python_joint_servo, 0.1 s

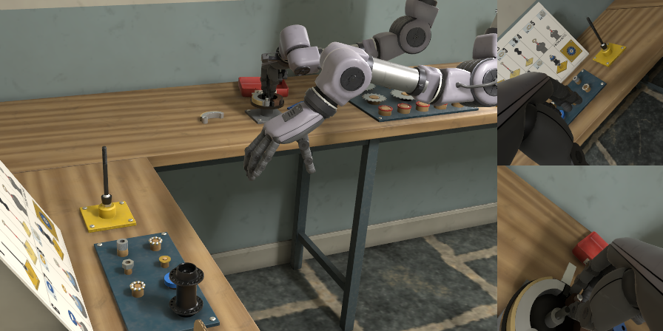R joints 11 -6 71 -48 -77 87, 487 -328 845, 2 -7 -100, 23 -97 7, 7, tips 14 37 124, 22 60 126, 5 56 125, -11 40 60, -27 37 55. L joints 22 22 83 23 -68 -3, 593 425 960, 0 0 -100, -100 0 0, 96, tips 15 12 123, 26 -105 124, 5 -106 125, -16 -106 122, -40 -102 103. Torso joints 570. Base. Camera 836 1590 1524, -14 -89 -43, -99 13 5
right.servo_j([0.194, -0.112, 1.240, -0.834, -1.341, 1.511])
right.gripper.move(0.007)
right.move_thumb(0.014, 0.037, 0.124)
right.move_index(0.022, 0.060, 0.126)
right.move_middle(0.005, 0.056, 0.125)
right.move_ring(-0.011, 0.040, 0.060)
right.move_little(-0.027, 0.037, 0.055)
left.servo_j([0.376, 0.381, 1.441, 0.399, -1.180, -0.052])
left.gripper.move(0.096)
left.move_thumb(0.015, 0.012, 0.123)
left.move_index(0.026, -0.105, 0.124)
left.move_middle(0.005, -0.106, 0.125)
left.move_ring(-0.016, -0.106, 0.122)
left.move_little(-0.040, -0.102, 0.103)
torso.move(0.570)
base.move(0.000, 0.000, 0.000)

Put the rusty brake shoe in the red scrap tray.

right.servo_j([0.194, -0.115, 1.269, -0.833, -1.363, 1.490])
right.gripper.move(0.000)
right.move_thumb(0.022, 0.080, 0.097)
right.move_index(0.020, 0.033, 0.113)
right.move_middle(0.005, 0.034, 0.112)
right.move_ring(-0.011, 0.041, 0.057)
right.move_little(-0.027, 0.038, 0.053)
